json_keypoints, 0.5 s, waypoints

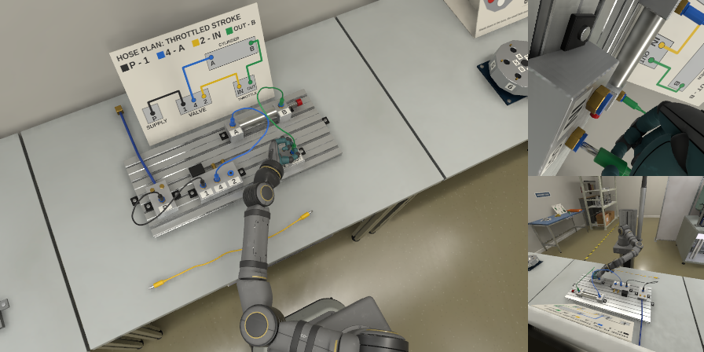R 620 -123 941, 2 -96 -27, 100 2 0, 2, tips 14 28 90, 16 47 91, 5 38 53. Camera 191 247 2048, 32 -21 -92, -44 -89 4
{"arm": {"points": [617.8, -8.0, 974.3, 609.2, -123.6, 941.3, 630.9, -123.2, 941.3], "thumb": [14.1, 28.1, 89.6], "index": [15.7, 47.0, 91.2], "middle": [5.3, 37.7, 53.1]}}

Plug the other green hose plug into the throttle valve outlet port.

{"arm": {"points": [618.3, -8.7, 976.4, 610.3, -124.3, 943.5, 630.8, -123.8, 943.5], "thumb": [16.5, 42.1, 82.6], "index": [18.9, 33.2, 81.6], "middle": [5.3, 37.8, 53.0]}}
